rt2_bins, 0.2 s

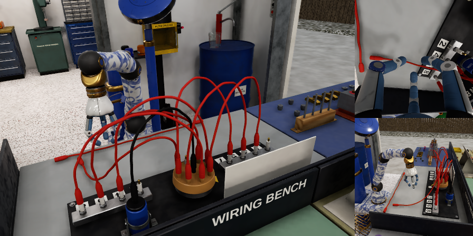R 462 -201 143, 14 -1 -99, 97 -18 14, 38, tips 0 -27 147, 23 13 146, -23 13 146. Base. Camera 1258 -283 592, -82 36 -45, 42 91 -4

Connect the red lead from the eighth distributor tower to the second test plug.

0 121 118 125 128 139 103 187 128 128 128 128 128 128 128 128 128 128 128 128
